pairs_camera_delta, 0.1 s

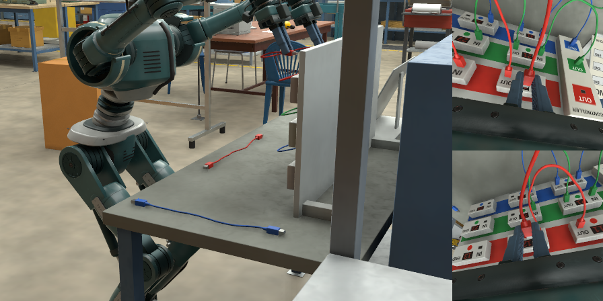R 166 -277 1612, 40 92 4, 50 -25 83, 15. L 274 -311 1731, 42 91 6, 44 -26 86, 15. Base. Camera 555, 0 -96 -29

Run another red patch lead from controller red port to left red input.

R: position x=+11 y=-1 z=+2 rotation rx=+0.2 ry=-1.5 rz=-1.0 grip=-15 | L: position x=+7 y=-1 z=-2 rotation rx=-0.2 ry=+1.0 rz=-0.1 grip=-15 | base forward=+0 left=+0 turn_left=+0.0
